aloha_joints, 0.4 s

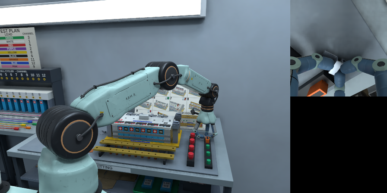R joints 32 64 45 5 64 36, 559 -363 12, -1 1 -100, 35 -94 -1, 10, tips 0 -17 132, 8 7 130, -9 7 130. Torso joints 272. Base. Camera -449 -319 526, 93 24 -28, 25 -97 -3
[0.556, 1.119, 0.793, 0.081, 1.125, 0.628, 0.07, 0.000, -0.017, 0.132, 0.008, 0.007, 0.130, -0.009, 0.007, 0.130, 0.272, 0.000, 0.000, 0.000]

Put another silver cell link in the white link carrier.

[0.554, 1.037, 0.844, 0.080, 1.155, 0.641, 0.00, 0.000, -0.011, 0.128, 0.004, 0.003, 0.127, -0.006, 0.003, 0.127, 0.272, 0.000, 0.000, 0.000]
